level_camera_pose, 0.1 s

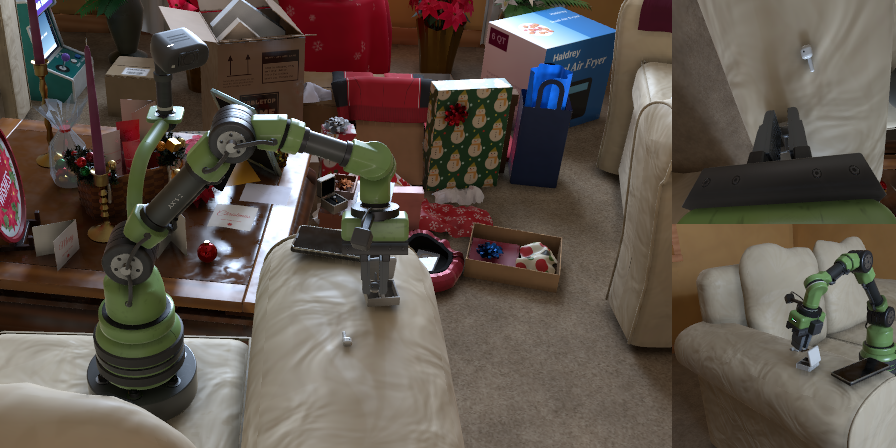R 94 783 1057, 5 95 -31, -100 6 3, 13. Camera 840, 3 54 84, 100 -5 0
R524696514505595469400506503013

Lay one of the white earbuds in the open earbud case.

R525698518507592462401501484009
